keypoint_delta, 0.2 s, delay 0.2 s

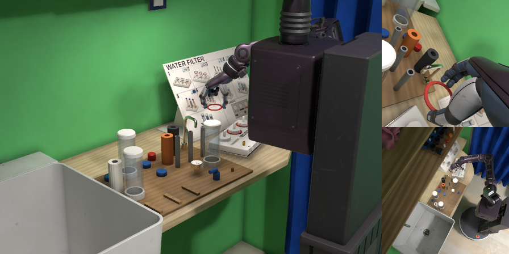R 79 559 1641, 0 100 0, -99 0 11, 49, tips 13 8 105, 20 70 106, 5 70 106, -8 33 54, -18 33 49. Base. Camera 733, 0 36 93, 100 0 0

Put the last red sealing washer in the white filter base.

R535576528497500502506501499t500502500i500499500m500498499r500500500l500500500
